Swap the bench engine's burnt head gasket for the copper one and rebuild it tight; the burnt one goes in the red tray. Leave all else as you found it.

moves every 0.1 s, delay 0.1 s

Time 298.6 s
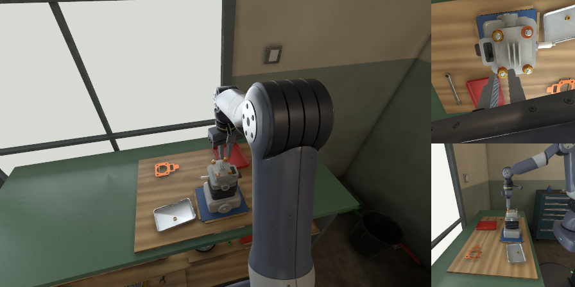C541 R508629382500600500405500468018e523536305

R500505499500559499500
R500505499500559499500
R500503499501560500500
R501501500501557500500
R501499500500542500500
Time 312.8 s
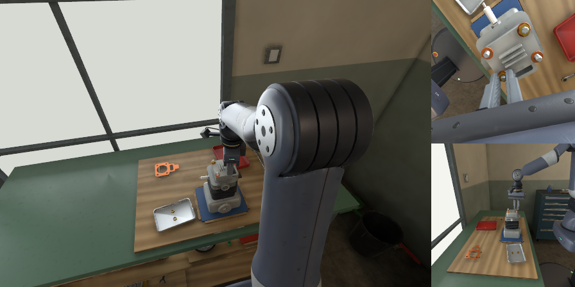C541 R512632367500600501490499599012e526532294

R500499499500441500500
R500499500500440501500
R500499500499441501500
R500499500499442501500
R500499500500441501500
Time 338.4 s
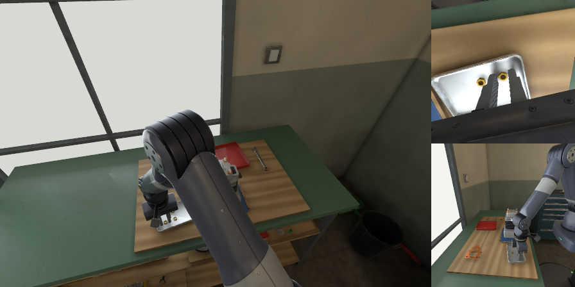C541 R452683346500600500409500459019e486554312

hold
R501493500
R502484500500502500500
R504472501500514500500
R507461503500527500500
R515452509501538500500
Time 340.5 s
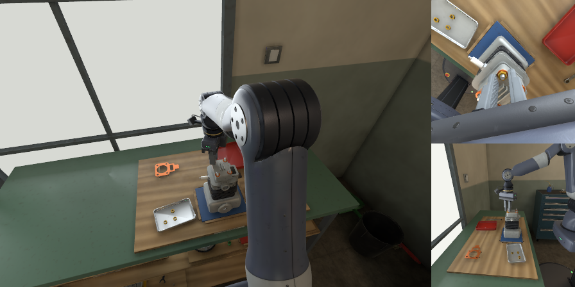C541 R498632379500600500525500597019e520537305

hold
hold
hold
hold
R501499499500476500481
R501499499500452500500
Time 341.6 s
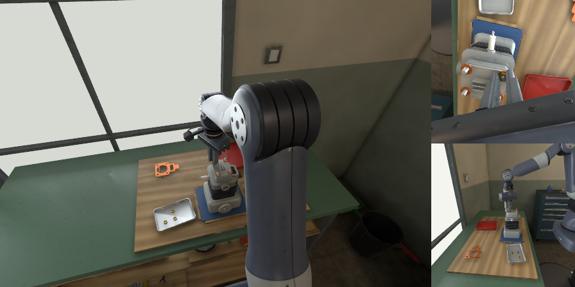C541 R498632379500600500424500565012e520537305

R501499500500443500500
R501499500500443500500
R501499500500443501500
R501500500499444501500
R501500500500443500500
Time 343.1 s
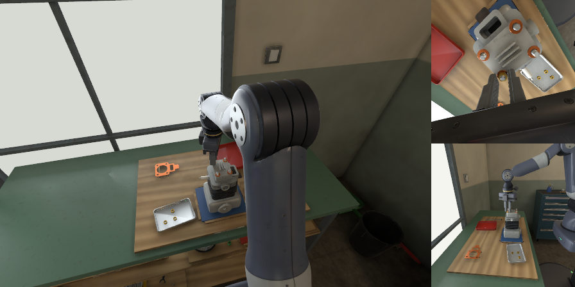C541 R498632379500600500475500403018e519537305

R501495499500559500500
R501493499501559500500
R501495500501558500500
R500497500500558500500
R500498500500560500500
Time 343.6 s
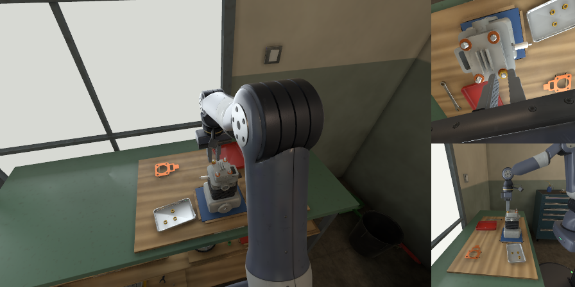C541 R498630379500600500400500492018e520536305

R500499499500560499500
R501500499500559499500
R501500499500560500500
R501500499501560500500
R501500499501558500500
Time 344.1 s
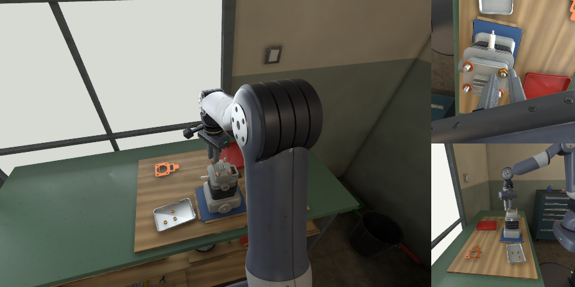C541 R498630379500600500450500587018e520536304

R500502500500559500500
R501504500500559500500
R501505499500559499500
R501504499500557499500
R500502499500542500500
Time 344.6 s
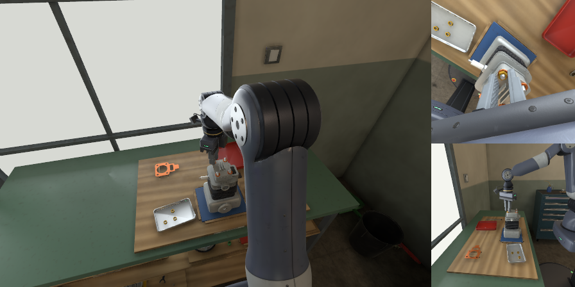C541 R498632379500600500555500584018e519537305

R501500499501522500482
R501499499501487500500
R500499499500457500500
R501499500499443500500
R501499500499440501500
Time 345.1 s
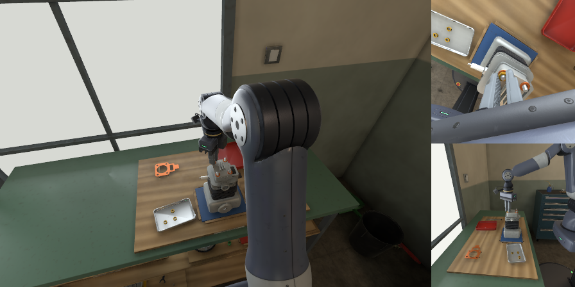C541 R498632379500600500535500594012e519537305

R501499500500440501500
R500499500500440501500
R500499499500441500500
R500499499500440501500
R501499499499441501500
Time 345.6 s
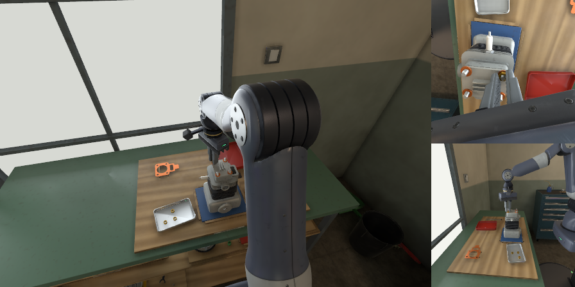C541 R498632379500600500422500562012e520537305

R501499499500442500500
R501499499500442500500
R501499499499441500500
R501499499499442501500
R501499499499440501500
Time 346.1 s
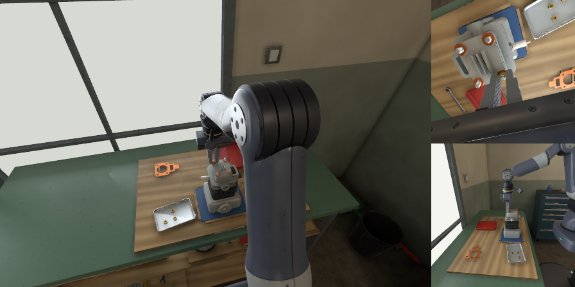C541 R498632379500600500406500467012e520537305

R501499499500441500500
R501499499500440500500
R501499499500441501500
R501499499500445501500
R501499499500458500500
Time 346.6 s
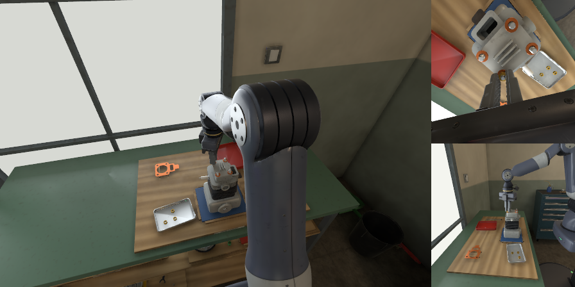C541 R498632379500600500487500401012e520537305

R501499499500474500500
R501499499500487500500
hold
hold
R501499500500525500510
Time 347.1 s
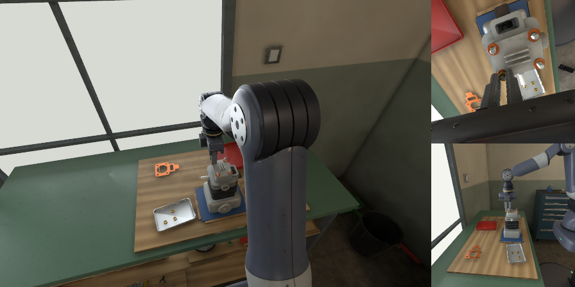C541 R498632379500600500522500403012e520537305

R501499500500550500506
R501499499500558499500
R501498499500559499500
R500495499500559500500
R501493500501559500500
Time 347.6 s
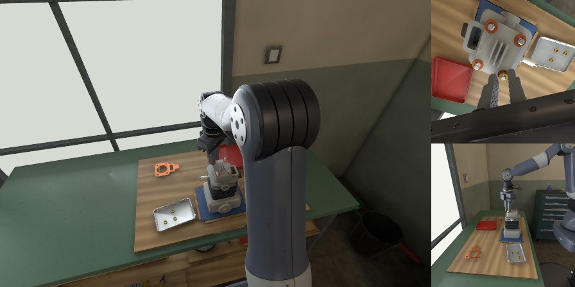C541 R498631379500600500435500424018e520537305

R501495500501559500500
R500497499500559500500
R500498499500559500500
R501499500500560499500
R501500499500559499500
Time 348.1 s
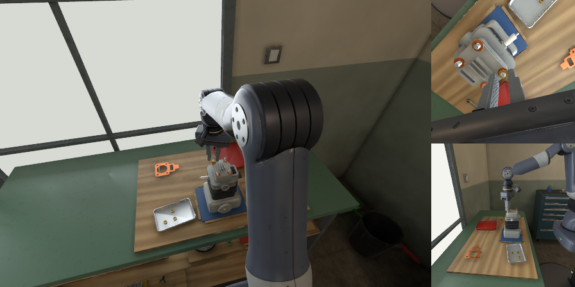C541 R498629379500600500403500525018e520536304

R500500499500559500500
R501499499501559500500
R501500500501559500500
R501503499500559500500
R501505499500558500500
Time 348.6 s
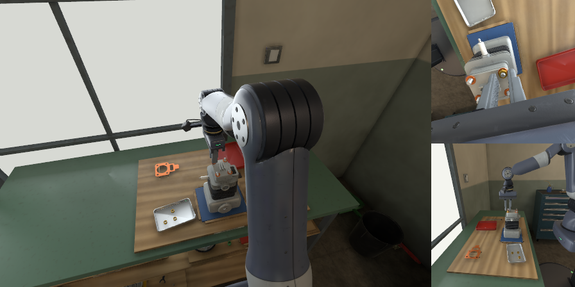C541 R498630379500600500482500598018e520536304

R501504500500558499500
R500503500500556499500
R500502499501543500500
R501500499501523500482
R501499499500488500500
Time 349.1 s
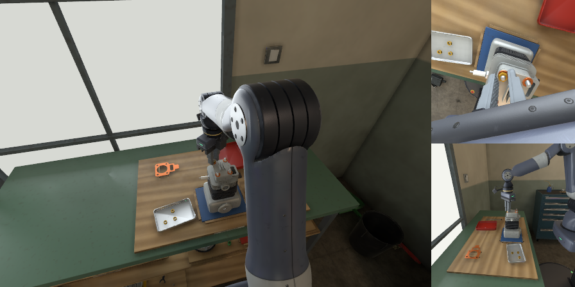C541 R498632379500600500568500573018e520537305

R501500499500457500500
R501500500500443500500
R501500500499440500500
R501500499499441501500
R501500500500441501500
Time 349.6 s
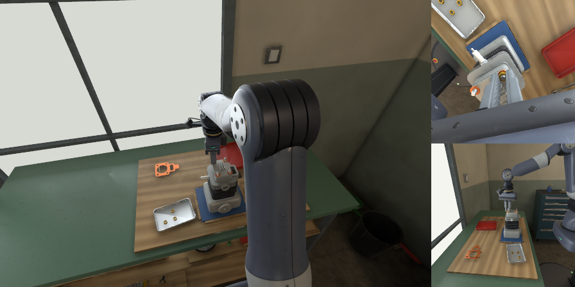C541 R498632379500600500478500598012e520537305

R501500499500441501500
R501500499500441500500
R501500499500440500500
R501500499499442500500
R501500499499441500500
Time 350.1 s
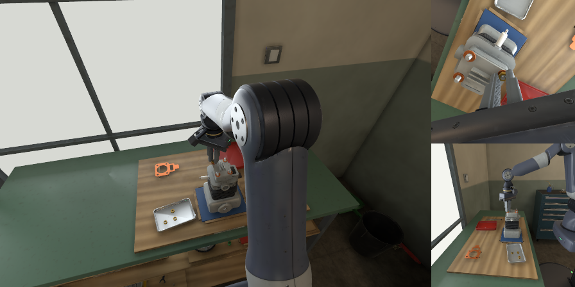C541 R498632379500600500406500533012e520537305

R501500499500441500500
R501500499500441501500
R501500499499442501500
R501500499499440500500
R501500499500440500500
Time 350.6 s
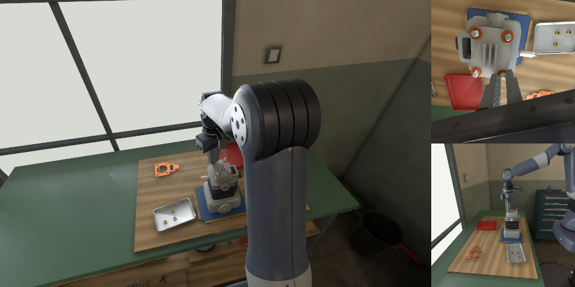C541 R498632379500600500437500423012e520537305

R501500499500440500500
R501500499500444500500
R501500499500458500500
R501500499499478500510
R501500499500512500506
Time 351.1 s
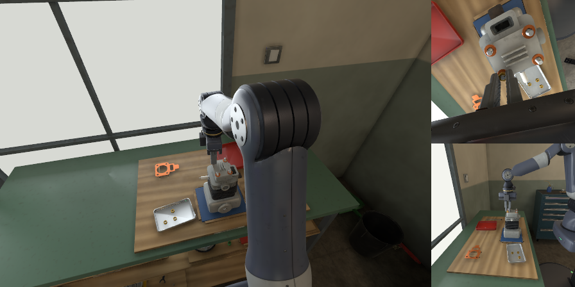C541 R498632378500600500517500401016e519537305

R501499500500544500500
R501498500500557500500
R500497500500559500500
R500495500501559500500
R500494499501560499500
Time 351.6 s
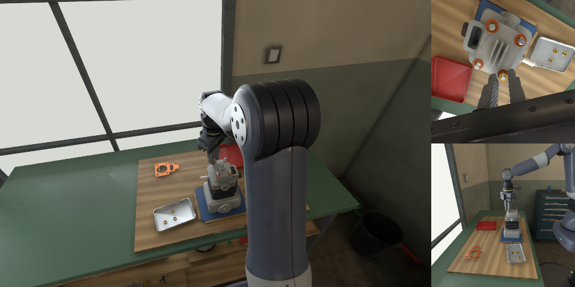C541 R498631379500600499435499424018e520537305

R501495499500559499500
R501496500500559500500
R501498500500560500500
R501499499500560500500
R500500499501560500500
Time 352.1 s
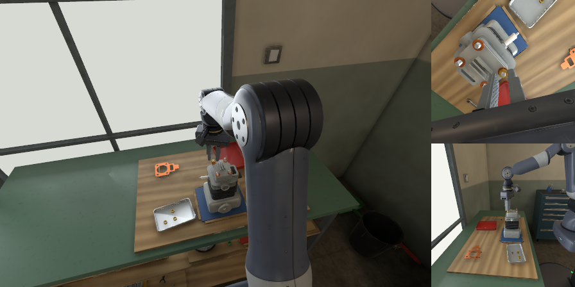C541 R498629379500600500403500525018e520536305

R500500499501560499500
R501499499500558499500
R501500500500559500500
R501503500500559500500
R501505499500558500500
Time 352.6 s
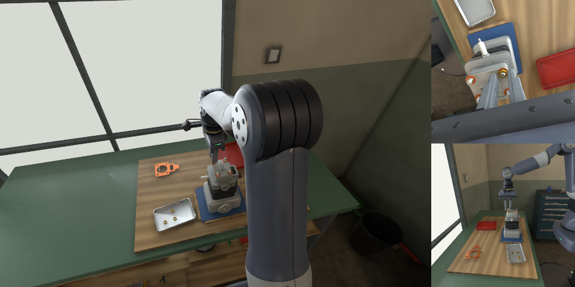C541 R498630379500600500492500600018e520537305

R501505499501560500500
R500503499501557499500
R500501499500542499500
R501501499500527500500
R501500500500512500500
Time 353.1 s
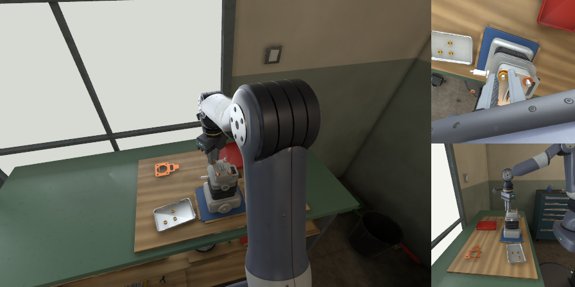C541 R498632379500600500569500573018e520537305

hold
hold
hold
R501499499500475501482
R501499499500450501500
R501499499500441500500
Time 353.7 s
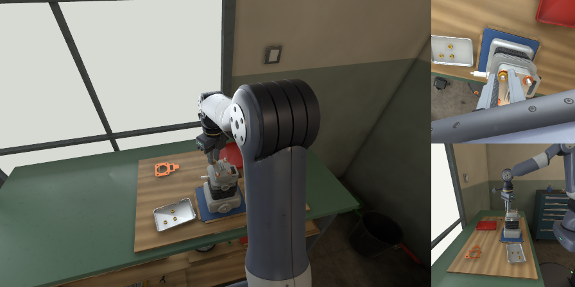C541 R498632379500600500563500578017e520537305

R501499500500442500500
R501499500500442501500
R501499500500442501500
R501499500500441500500
R501499500500441500500
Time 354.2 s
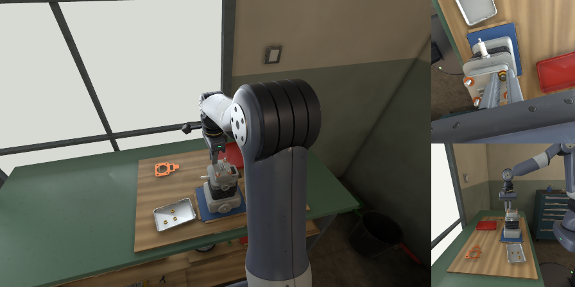C541 R498632379500600500447500585013e520537305

R502499500500441501500
R501500500500442501500
R501500500500442500500
R501500500500440500500
R501500500500441500500
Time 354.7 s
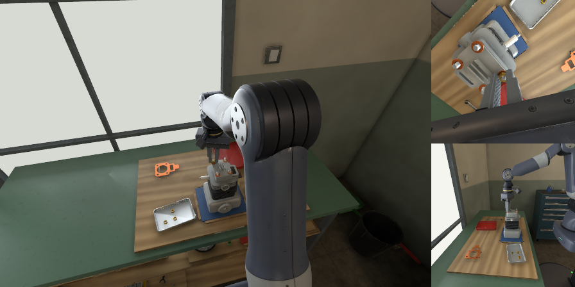C541 R498632379500600500401500489012e520537305

R501500500500441501500
R501499500500441501500
R500499500500440501500
R500499500500442500500
R500499500500444500500
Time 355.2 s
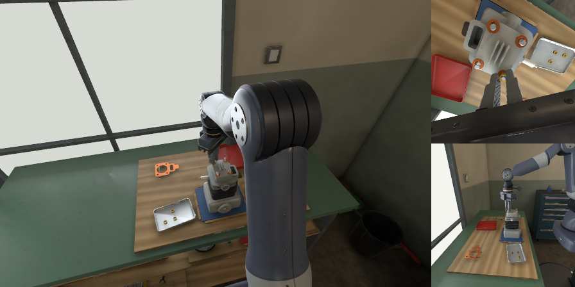C541 R498631379500600500456500410012e520537305

R500500500500458501500
R500500500500478501510
R500500499500512500506
R500499499500543500500
R500499499500557500500
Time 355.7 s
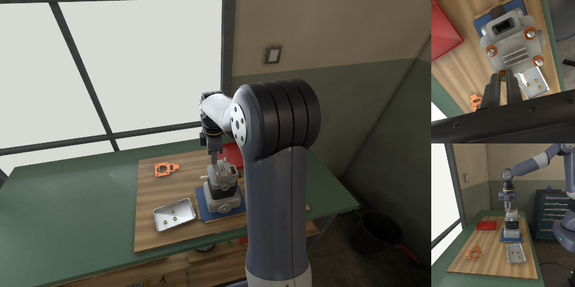C541 R498631379500600500496500400012e520537305

R500497500500559500500
R500495500500559500500
R501494499500560499500
R501495499500560499500
R501497499501559500500
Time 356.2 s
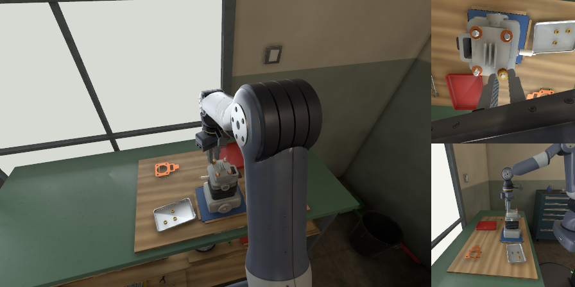C541 R498630379500600500414500449018e520537305

R501498499501559500500
R501499499500559500500
R500499500500560500500
R500500500500560500500
R501500499500559499500
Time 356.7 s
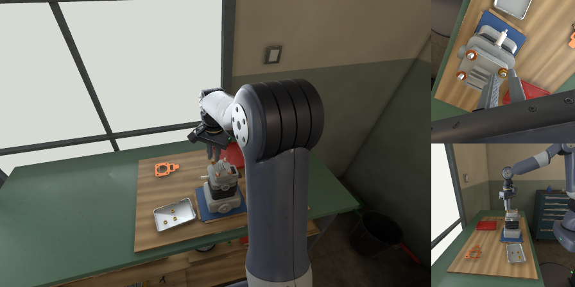C541 R498629379500600500417500556018e520536304

R501500499500559499500
R501502499501559500500
R501505499501558500500
R501505500500560500500
R500504500500557500500
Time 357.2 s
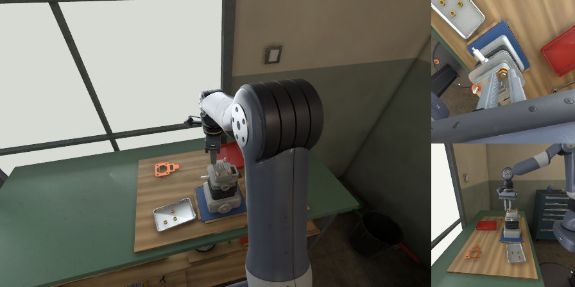C541 R498630379500600500514500599018e520536305

R500501500500543499500
R501500499500522499482
R501500499500488500500
R501499499500457501500
R501499499500443501500
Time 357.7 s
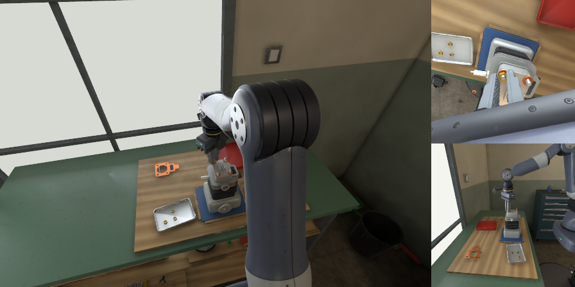C541 R498631379500600500554500584014e520537305

R501499500500440501500
R501499500500441500500
R501499500500440500500
R501499500500440501500
R501499500499442501500
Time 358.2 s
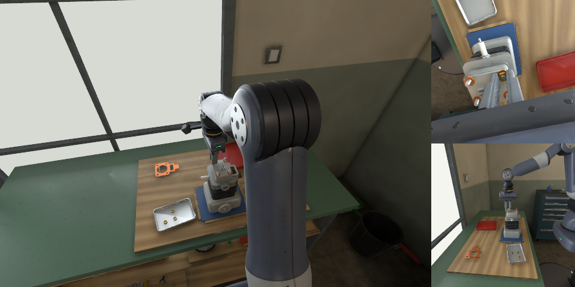C541 R498631379500600500457500590014e520537305

R501499500500442500500
R501499500500441500500
R501499500500441500500
R501499500500441501500
R501499500500441501500
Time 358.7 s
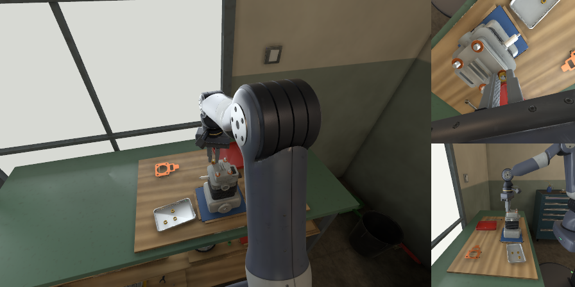C541 R498631379500600500400500501014e520537305

R501499500500441500500
R501499500500440500500
R501499500500441501500
R501499500500442501500
R501499500500445501500
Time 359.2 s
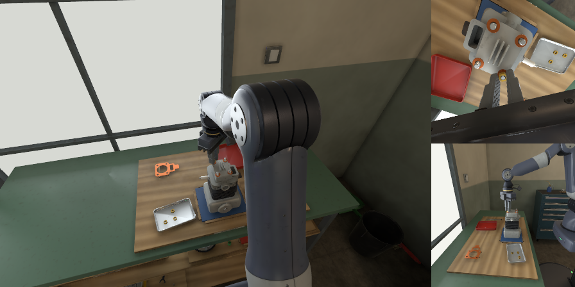C541 R498631379500600500457500410014e520537305

R501499499500457500500
R501499499500474500500
R501499499500488500500
hold
hold
